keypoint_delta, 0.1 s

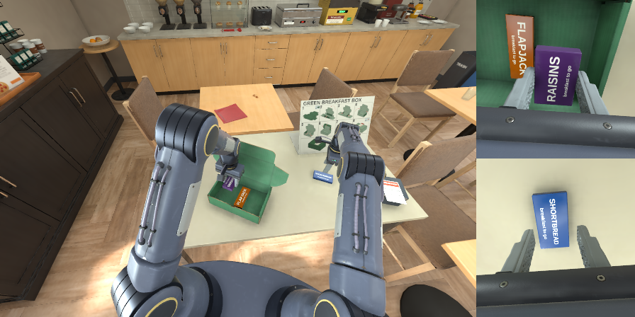R 437 696 563, 0 100 0, 37 0 93, 50. L -34 672 455, 0 100 0, -91 0 41, 47. Base. Camera 781, 0 75 66, 100 0 0

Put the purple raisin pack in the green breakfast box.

R500500500 L500533501503500498495500501 B500500500
